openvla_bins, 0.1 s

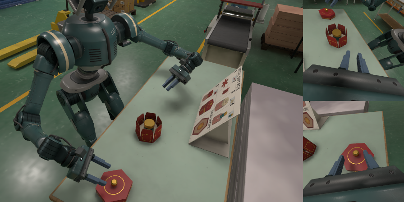R -169 264 734, 77 53 36, -7 62 -78, 58. L 79 -73 1054, -72 69 -2, -55 -56 62, 22. Base. Camera 771, 8 -77 -63

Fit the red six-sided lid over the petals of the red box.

128 128 128 128 128 128 135 128 128 128 128 128 128 51 128 128 128
